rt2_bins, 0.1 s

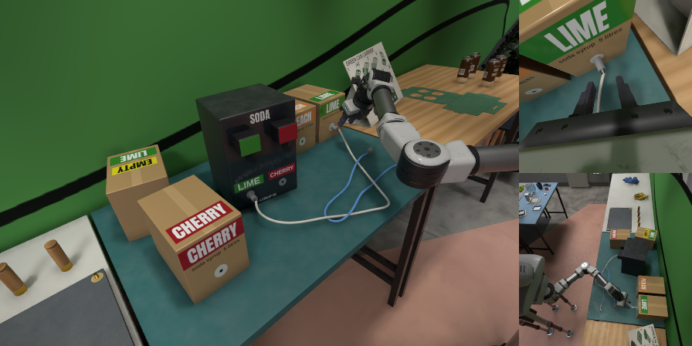R 861 -24 94, 55 -19 -82, -32 -95 0, 38. Camera 309 875 559, 65 -53 -55, -67 -73 -9

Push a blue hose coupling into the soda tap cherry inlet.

0 118 131 129 127 127 106 168
